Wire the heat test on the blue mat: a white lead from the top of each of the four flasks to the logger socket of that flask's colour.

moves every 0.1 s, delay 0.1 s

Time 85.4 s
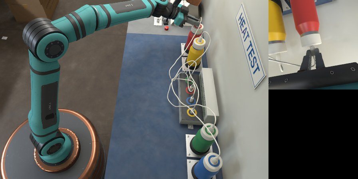C556 R581678470592538492508500600012

hold
hold
R499503499
R499499499
R499498499
hold
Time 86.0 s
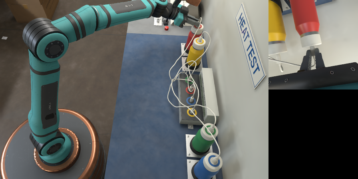C556 R581678470592538492509500600012

R499498499
R499499499500500500518
hold
hold
hold
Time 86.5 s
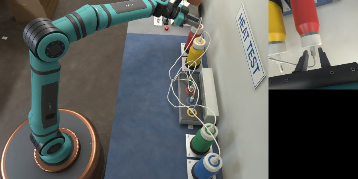C556 R581678470592539492509500600030

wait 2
R487493500
R474488501
R459479502
R451473503500500500540
R447468504
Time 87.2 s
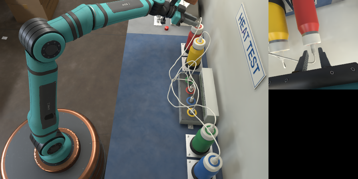C556 R573675471592539492509500600034

R447465504500500501540
R448461503501500501540
R450461503501500500525
R456465502500500500500
R463471502
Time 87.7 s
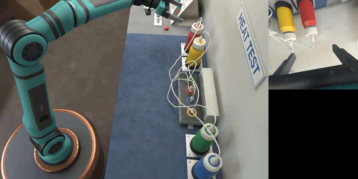C556 R554661473592540492509500600110

R476481501
hold
hold
R498497499
hold
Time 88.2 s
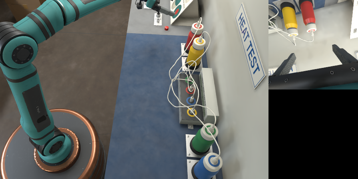C556 R546655473591540492509500600110

hold
hold
hold
hold
hold
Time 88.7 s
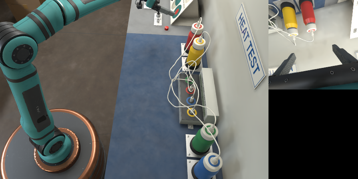C556 R546655473591540492509500600110

hold
hold
hold
hold
hold
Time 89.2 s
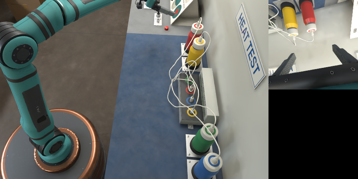C556 R546655473591540492509500600110

done
